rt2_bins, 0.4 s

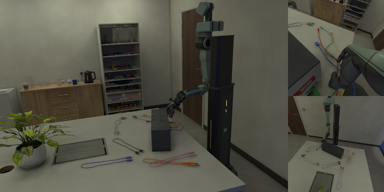R 230 318 820, -2 36 -93, 93 -34 -15, 25, tips 22 25 129, 22 88 130, 8 52 90, -13 49 80. Base. Camera -1241 1668 1574, 78 -57 -26, -60 -80 -5

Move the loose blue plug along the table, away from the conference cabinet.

0 196 151 125 127 115 143 198 128 128 128 128 128 128 128 128 128 128 128 128 128 128 128
